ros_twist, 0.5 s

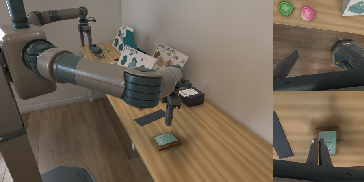R 508 -493 84, 0 1 -100, -45 -89 -1, 5. L 539 458 256, 0 0 -100, 0 -100 0, 128. Base. Camera -86 -1013 665, 54 70 -46, 79 -61 0

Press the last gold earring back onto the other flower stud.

right_twist: {linear: {x: 0.002, y: -0.069, z: -0.045}, angular: {x: 0.00, y: -0.01, z: -0.26}}
right_gripper: {position: 0.000}
left_twist: {linear: {x: 0.000, y: -0.001, z: 0.000}, angular: {x: 0.00, y: 0.00, z: 0.00}}
left_gripper: {position: 0.128}
cmd_vel: {linear: {x: 0.000, y: 0.000}, angular: {z: 0.000}}
